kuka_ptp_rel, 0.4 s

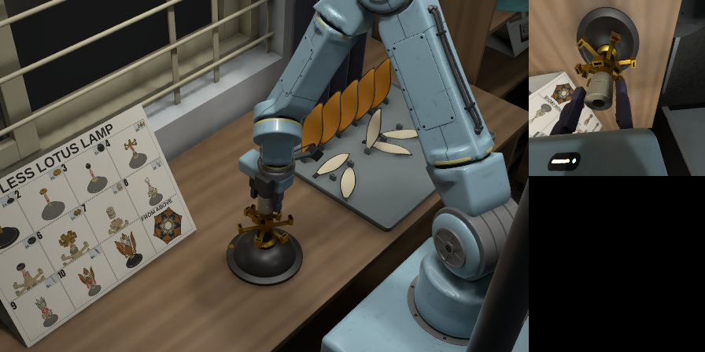R joints 17 36 30 130 -52 28 -50, 439 44 172, 0 0 -100, -100 -4 0, 46. Torso joints 532. Base. Camera -205 781 1139, 50 -54 -67, -73 -69 2

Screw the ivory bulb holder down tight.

PTP_REL {A1 9.09, A2 3.35, A3 9.39, A4 -1.03, A5 -10.93, A6 6.36, A7 -40.72}
